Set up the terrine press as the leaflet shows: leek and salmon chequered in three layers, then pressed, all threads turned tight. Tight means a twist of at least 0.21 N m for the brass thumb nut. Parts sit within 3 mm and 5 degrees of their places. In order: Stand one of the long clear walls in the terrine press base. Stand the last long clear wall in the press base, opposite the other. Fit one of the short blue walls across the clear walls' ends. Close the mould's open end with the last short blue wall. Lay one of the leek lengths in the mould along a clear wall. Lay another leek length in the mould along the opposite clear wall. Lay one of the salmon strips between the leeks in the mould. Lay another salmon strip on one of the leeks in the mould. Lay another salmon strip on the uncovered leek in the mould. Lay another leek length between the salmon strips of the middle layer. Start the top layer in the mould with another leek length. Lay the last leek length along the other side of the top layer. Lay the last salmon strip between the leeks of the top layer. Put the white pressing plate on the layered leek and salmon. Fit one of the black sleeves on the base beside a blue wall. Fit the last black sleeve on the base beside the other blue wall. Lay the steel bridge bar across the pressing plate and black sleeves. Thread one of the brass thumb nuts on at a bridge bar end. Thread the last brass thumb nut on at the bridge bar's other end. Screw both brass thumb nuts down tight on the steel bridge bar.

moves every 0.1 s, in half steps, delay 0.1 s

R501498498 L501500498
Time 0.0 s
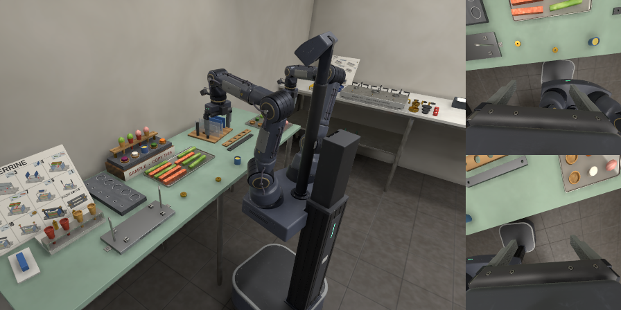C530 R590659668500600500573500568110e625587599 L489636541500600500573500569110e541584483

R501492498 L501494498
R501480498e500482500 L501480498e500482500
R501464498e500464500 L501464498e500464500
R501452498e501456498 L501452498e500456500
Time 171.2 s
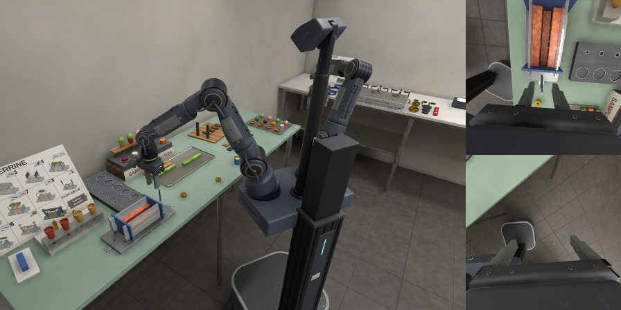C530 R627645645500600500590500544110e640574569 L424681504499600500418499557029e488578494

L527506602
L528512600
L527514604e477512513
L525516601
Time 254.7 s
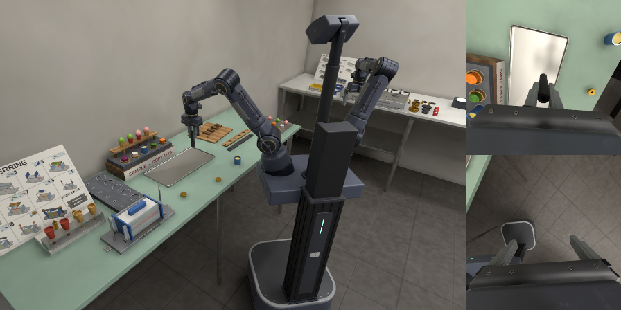C530 R686645660500600500599500516110e676574584 L450679603500600500588500453019e501583554

L480482396500492500500
L480482394498492499500
L480484396498494499500
L480484396500494500500
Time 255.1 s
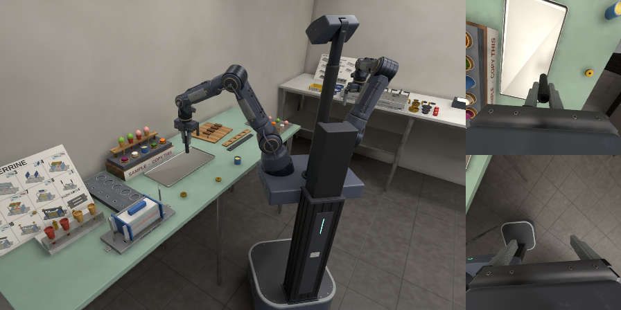C530 R686645660500600500599500516110e676574584 L445676580500600500591500458019e507579550

L480484396500492500500e512494483
L478484394499492502500
L480484396499494502500
L480484396500494500500
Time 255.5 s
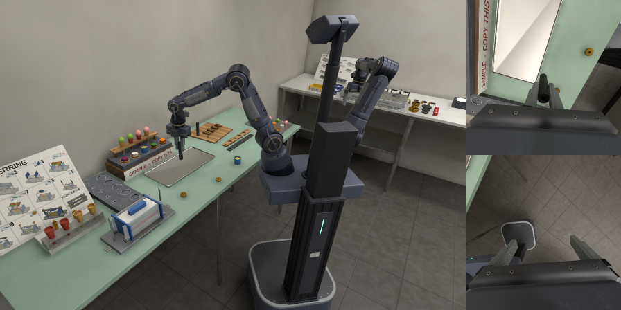C530 R686645660500600500599500516110e676574584 L441673560500600500593500462019e509579548

L479484398498492499500
L478484394498492499500
L480484396500492500500
L480486394500492500500
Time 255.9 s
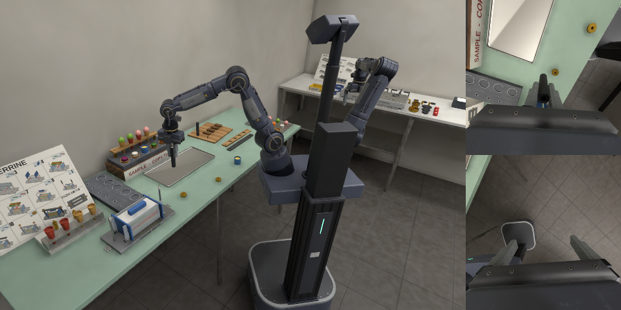C530 R686645660500600500599500516110e676574584 L436670538500600500594500467019e507580545

L481488399500494500500
L480494401499494502500
L484500410499494502500
L489504431500494500500e474524483
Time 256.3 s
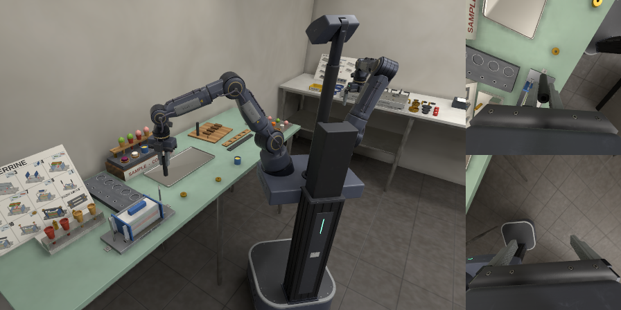C530 R686645660500600500599500516110e676574584 L431668513500600500596500473019e500586537

L493504458e478518495
L497502484e491508501
hold
hold
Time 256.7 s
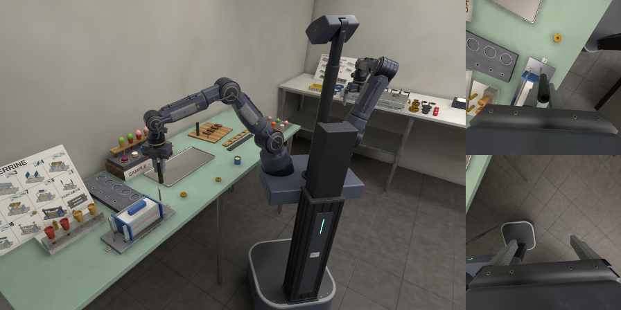C530 R686645660500600500599500516110e676574584 L429668505500600500597500474019e498589536

hold
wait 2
L501498503
hold
hold
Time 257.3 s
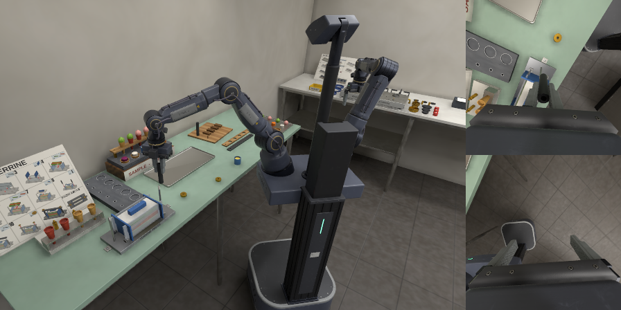C530 R686645660500600500599500516110e676574584 L429668506500600500597500474019e498589536

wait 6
L496502494
L491504491498500499500
L489506490
L491506491497502501500
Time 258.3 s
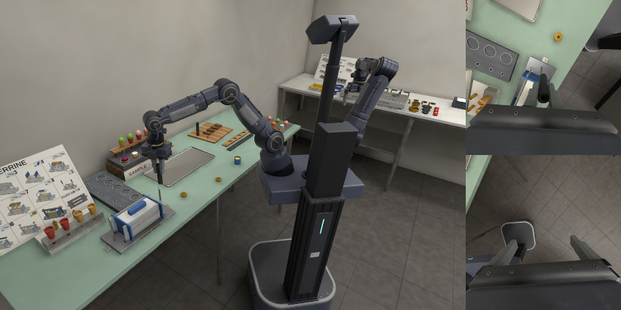C530 R686645660500600500599500516110e676574584 L428669504500600499597500474019e496590535

L496506494
L499506497
L502506501
L503506499
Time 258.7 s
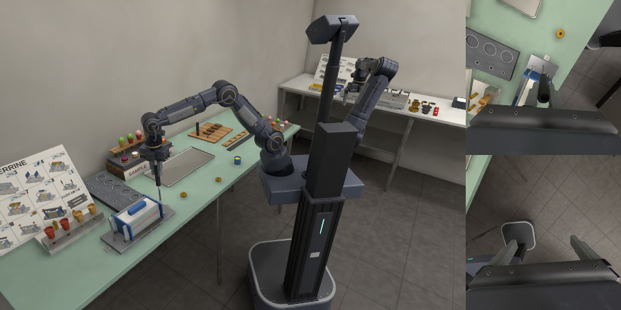C530 R686645660500600500599500516110e676574584 L426671503500600498596500474019e495591535

L503506499
L503506499
hold
hold
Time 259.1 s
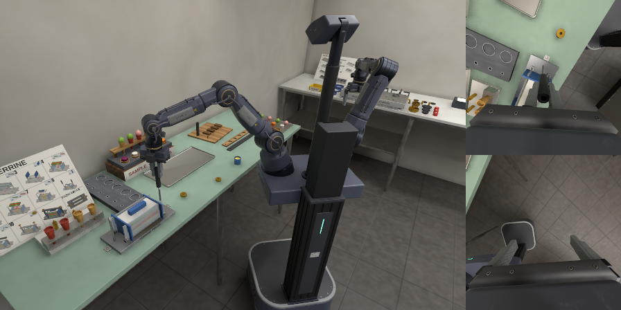C530 R686645660500600500599500516110e676574584 L426672503500600499596500474019e495591535

L502500501
hold
L501500498
L501512498
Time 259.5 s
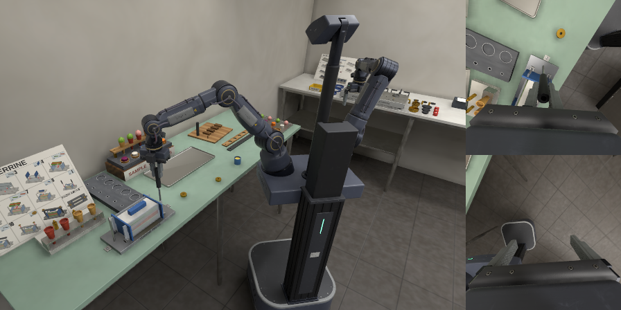C530 R686645660500600500599500516110e676574584 L426673503500600498596500474019e495591535

L503528499
L502554501
L500574500
L501588498
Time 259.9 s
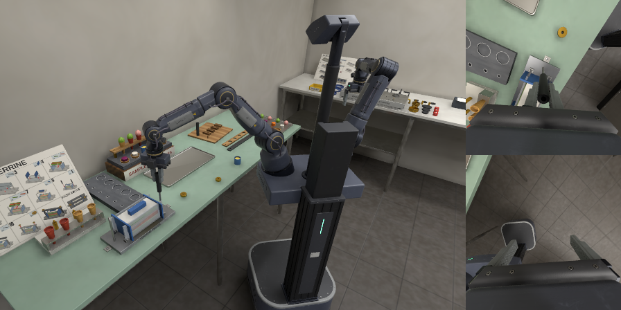C530 R686645660500600500599500516110e676574584 L426684504500600499596500474019e492595533

L503582499
L502570501
L502554501
L502532501
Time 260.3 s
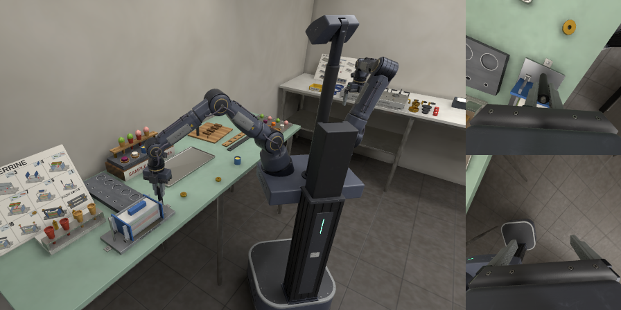C530 R686645660500600500599500516110e676574584 L426700504500600499596500473019e487601531

L503516499
L503506499
hold
hold
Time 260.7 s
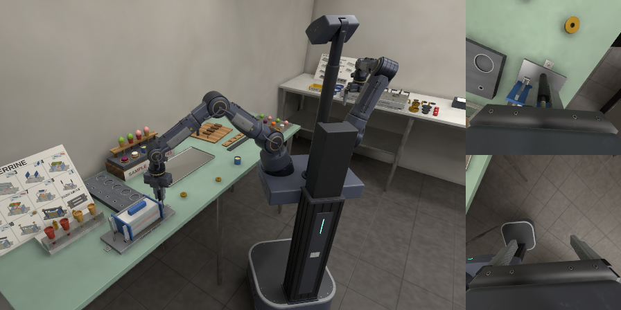C530 R686645660500600500599500516110e676574584 L426703503500600498596500474019e487601531

L500498500502500501515
hold
hold
hold
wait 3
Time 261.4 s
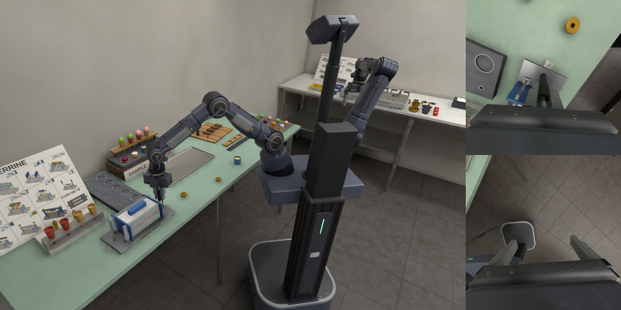C530 R686645660500600500599500516110e676574584 L426703503500600499596500474019e487602530

hold
L503498499
hold
hold
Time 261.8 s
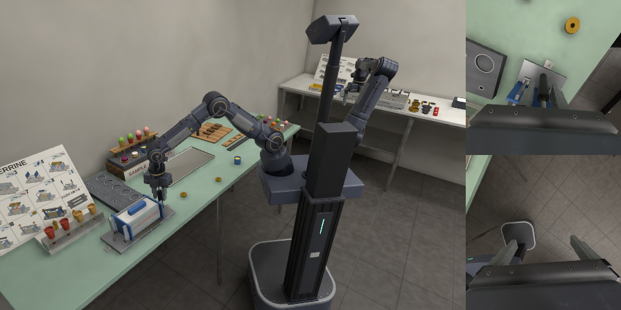C530 R686645660500600500599500516110e676574584 L426702503500600499596500474034e487602530

hold
L502488501
L502474501
L503452499
L500432500
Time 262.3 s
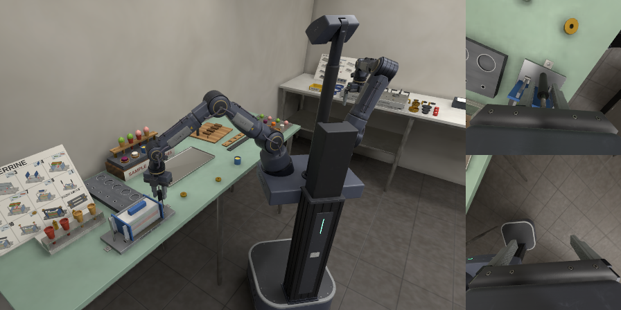C530 R686645660500600500599500516110e676574584 L427699504500600499596500474034e489599531

L496420507
L488418517
L470446540
L455478559501500498508
